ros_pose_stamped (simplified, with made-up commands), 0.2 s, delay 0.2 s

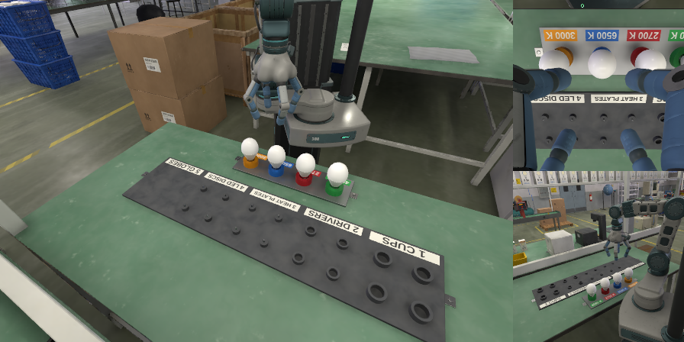R 283 -184 235, 0 -1 -100, 97 22 0, 83, tips 0 -51 158, 51 0 157, 0 51 157, -51 0 157. Base. Camera 926 -265 575, -75 3 -66, 7 100 -3
pose: {position: {x: 0.2830, y: -0.1835, z: 0.2352}, orientation: {x: 0.624, y: 0.782, z: -0.003, w: 0.002}}
gripper: {position: 0.0829}
thumb: {thumb_x: 0.0000, thumb_y: -0.0513, thumb_z: 0.1576}
index: {index_x: 0.0508, index_y: 0.0000, index_z: 0.1570}
middle: {middle_x: 0.0000, middle_y: 0.0506, middle_z: 0.1569}
ring: {ring_x: -0.0510, ring_y: 0.0000, ring_z: 0.1571}
base: {forward: 0.0000, left: 0.0000, turn_left: 0.000}

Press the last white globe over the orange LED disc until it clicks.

pose: {position: {x: 0.2908, y: -0.1747, z: 0.2424}, orientation: {x: 0.623, y: 0.782, z: -0.001, w: 0.001}}
gripper: {position: 0.0833}
thumb: {thumb_x: 0.0000, thumb_y: -0.0512, thumb_z: 0.1576}
index: {index_x: 0.0511, index_y: 0.0000, index_z: 0.1569}
middle: {middle_x: 0.0000, middle_y: 0.0510, middle_z: 0.1570}
ring: {ring_x: -0.0514, ring_y: 0.0000, ring_z: 0.1572}
